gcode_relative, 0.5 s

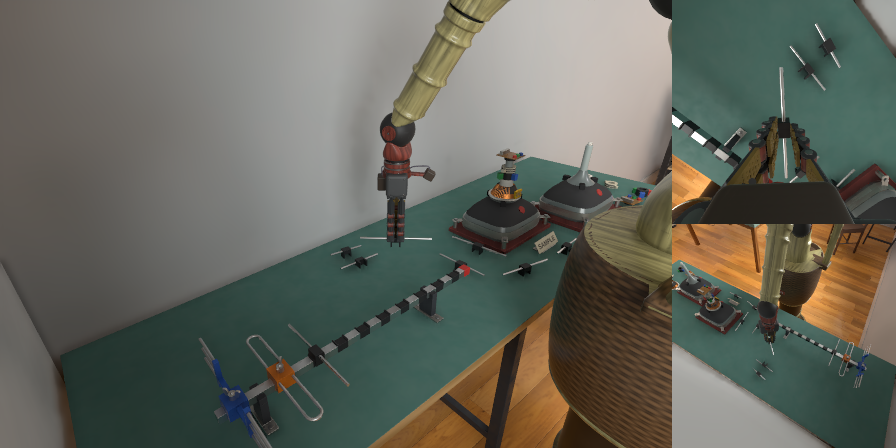R 580 171 908, 1 -1 -100, 76 -65 1, 19. Base. Camera -126 794 1432, 75 -47 -47, -55 -83 -5

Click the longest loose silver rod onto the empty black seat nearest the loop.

G91 G1 X-61.9 Y104.9 Z-0.2 A0.0 B-0.3 C-15.9 S9.0
